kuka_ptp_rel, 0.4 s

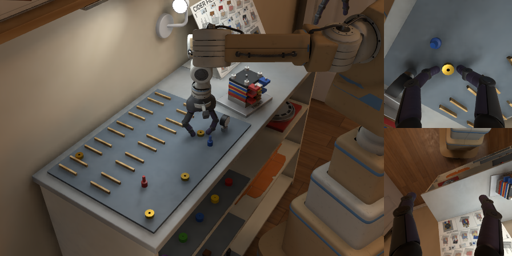R joints 132 10 -116 95 -69 38 83, 387 -134 267, 0 0 -100, 0 100 0, 126, tips 0 -74 146, 0 74 147. L joints 98 64 -122 99 -64 -1 14, 340 452 24, 0 0 -100, 35 94 0, 33, tips 0 25 146, 0 -24 146. Torso joints 503. Base. Camera -534 1042 871, 66 -42 -62, -54 -84 0

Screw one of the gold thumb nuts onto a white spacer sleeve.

L: PTP_REL {A1 0.03, A2 0.13, A3 -0.01, A4 0.09, A5 -0.02, A6 -0.04, A7 -0.05}
L: GRIP(18.3)
L: SET_thumb({thumb_x 0.0, thumb_y -8.0, thumb_z 0.0})
L: SET_index({index_x 0.0, index_y 8.2, index_z -0.5})
